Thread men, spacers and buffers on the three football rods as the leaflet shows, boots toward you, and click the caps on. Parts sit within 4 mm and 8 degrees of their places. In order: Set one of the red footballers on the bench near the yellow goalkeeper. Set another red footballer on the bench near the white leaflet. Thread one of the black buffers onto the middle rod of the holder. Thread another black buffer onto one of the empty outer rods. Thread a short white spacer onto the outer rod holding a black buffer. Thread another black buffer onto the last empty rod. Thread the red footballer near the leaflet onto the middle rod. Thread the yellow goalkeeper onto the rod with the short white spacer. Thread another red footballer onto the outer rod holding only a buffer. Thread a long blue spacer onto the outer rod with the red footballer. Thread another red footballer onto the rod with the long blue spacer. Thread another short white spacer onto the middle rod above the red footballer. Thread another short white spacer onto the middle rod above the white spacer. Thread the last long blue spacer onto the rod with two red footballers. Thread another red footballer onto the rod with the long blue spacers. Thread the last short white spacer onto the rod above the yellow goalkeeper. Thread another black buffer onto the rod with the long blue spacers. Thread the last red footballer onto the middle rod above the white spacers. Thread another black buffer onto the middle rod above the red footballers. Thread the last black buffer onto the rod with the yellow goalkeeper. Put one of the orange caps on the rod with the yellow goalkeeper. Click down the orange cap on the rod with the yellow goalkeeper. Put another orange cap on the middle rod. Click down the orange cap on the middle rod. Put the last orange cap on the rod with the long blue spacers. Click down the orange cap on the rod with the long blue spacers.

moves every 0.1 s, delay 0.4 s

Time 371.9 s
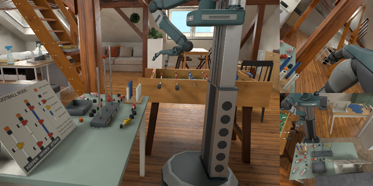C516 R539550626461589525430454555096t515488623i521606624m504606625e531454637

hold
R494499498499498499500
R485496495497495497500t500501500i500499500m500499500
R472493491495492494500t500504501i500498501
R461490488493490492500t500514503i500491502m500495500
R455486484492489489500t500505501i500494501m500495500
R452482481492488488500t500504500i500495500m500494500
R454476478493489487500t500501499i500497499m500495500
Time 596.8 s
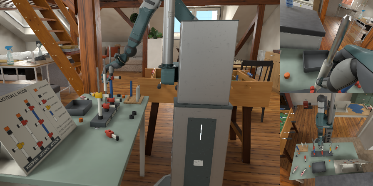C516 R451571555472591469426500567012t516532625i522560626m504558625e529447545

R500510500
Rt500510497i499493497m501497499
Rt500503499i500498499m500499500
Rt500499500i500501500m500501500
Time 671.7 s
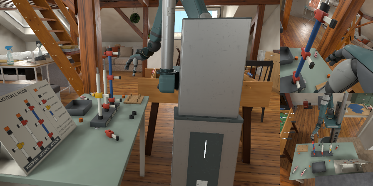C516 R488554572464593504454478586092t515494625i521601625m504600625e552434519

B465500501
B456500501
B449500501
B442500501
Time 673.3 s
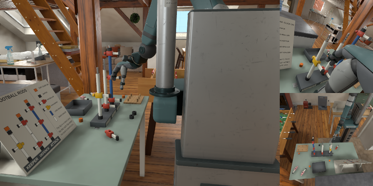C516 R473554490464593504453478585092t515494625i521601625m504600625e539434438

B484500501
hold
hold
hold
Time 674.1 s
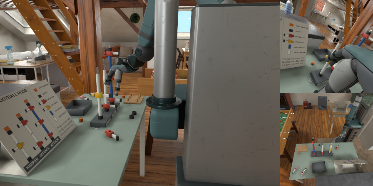C516 R470554473464593503452479585092t515494625i521601625m504600625e536434421

hold
R500508504499501498500
R499518509497501497500
R499529513497502496500
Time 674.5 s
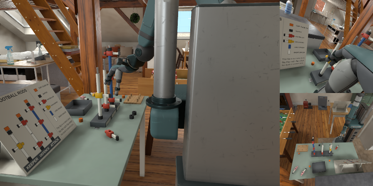C516 R470554473464593503452478585092t515494625i521601625m504600625e536434421

R500536514498502497500
R503542513499502499500
R504545513500503500500
R505547511501503501500
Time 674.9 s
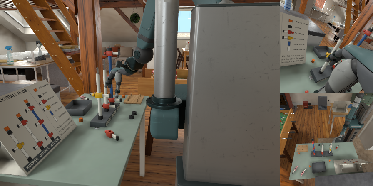C516 R470562477468595500453484587092t515494625i521601625m504600625e531437426

R505547509502502502500
R505544507502502503500
R504538505502502503500
R503530503502501502500
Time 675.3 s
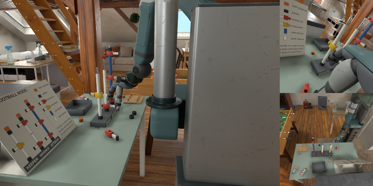C516 R471579481468595501456484588092t515494625i521601625m504600625e520450439

R502521502
R501511501501500501500
hold
hold
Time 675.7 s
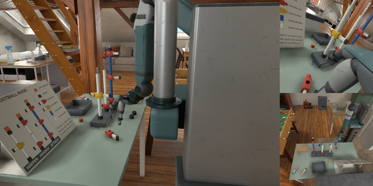C516 R472595483465593505459480589092t515494625i521601625m504600625e513465449

R501500500
R499501500
R491504499500498500500
R482508499500497500500
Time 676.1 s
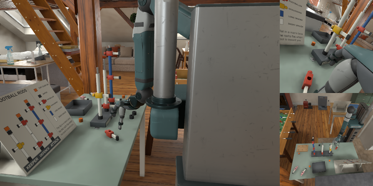C516 R473598483464593506459479589092t515494625i521601625m504600625e512468451

R477517499500496500500
R478525500500497500500
R486528500500498500500
R496527502
R506518507500502500500
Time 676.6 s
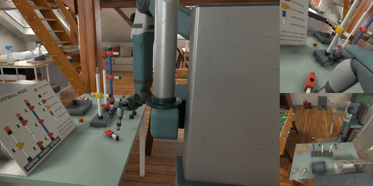C516 R468601483464593505456479587092t515494625i521601625m504600625e508473451

R513508513500504500500
R515501518500505500500
R515500521500506500500
R511500521500505500500
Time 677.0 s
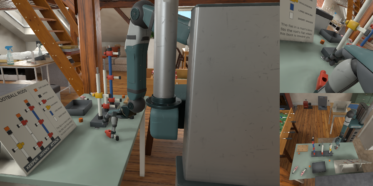C516 R464613485464593504455479587092t515494625i521601625m504600625e505483453

R507498519500504500500
R503489508
R502479498
R501477495499501502500
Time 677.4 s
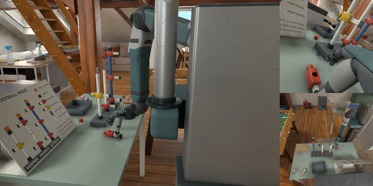C516 R469613491464593506461479590092t516494625i521601625m504600625e509483457

R501480498498503503500t500504500i500494500m500495500
R502485501496506505500
R503488502494508506500t500509500i500490500m500490500
R505492502493510508500t499510500i500488500m500488500
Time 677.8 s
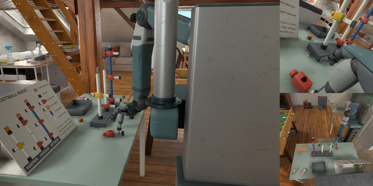C516 R470607494464593507463479591092t516494625i521601625m504600625e511477456

R506494503492512510500t499510500i500487500m500488500
R508497503491513511500t500510500i500488500m500488500
R509500504491513511500t500509500i500495500m500495500
R510503504492513510500t500509500i500495500m500495500
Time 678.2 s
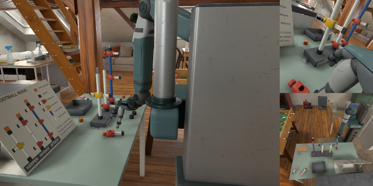C516 R471601494457590504473483595077t516500625i521592625m504593625e513473455

R509504504492512510500t500499500i500498500m500499500
R507504503494509508500t500503499i500493499m500496499
R506503503496507505500t500500499i500499500m500499500
R504502502498504503500t500508499i500496500m500497500
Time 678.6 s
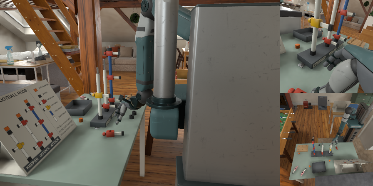C516 R474600495444583503493492599053t515512625i521580625m504581625e515474457

Rt500502500i500502500m500499500
R500500500500500500500t500505500i500498500m500498500
Rt500499500i500502500m499500500
R499500499
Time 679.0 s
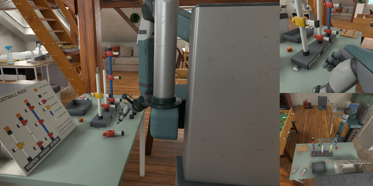C516 R476601496436577504506500600047t515515624i521575625m504578625e515475459

R493500492500497500500
R485502484500495500500
R479507478500493500500m501500500
R476513476500492500500
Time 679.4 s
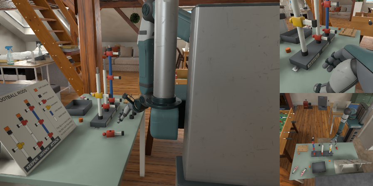C516 R476602496436576504507500600043t515518624i521576625m504577625e515476459

R482521481500494500500
R490527489500497500500t500505500i500495500m500495500
R496526495
R499520498m500495500
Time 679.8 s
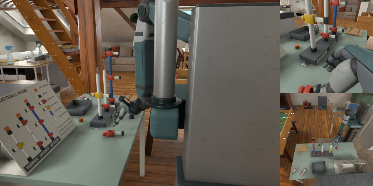C516 R468604488436577499498500600045t515517624i521576625m504577625e509478456

R500511499500500500500t500504500i500496500m500495500
Ri500496500m500495500
Rt500503500i500496500m500495500
Rt500503500i500496500m500495500
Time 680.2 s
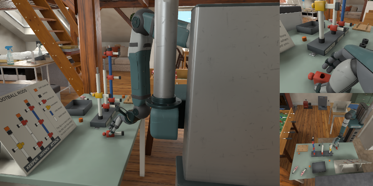C516 R465614486436577497495500600036t515521624i521572625m504572625e505488456

Rt500504500i500496500m500495500
Ri500496500m500495500
Rt500504500i500496500m500495500
Rt500504500i500496500m500495500
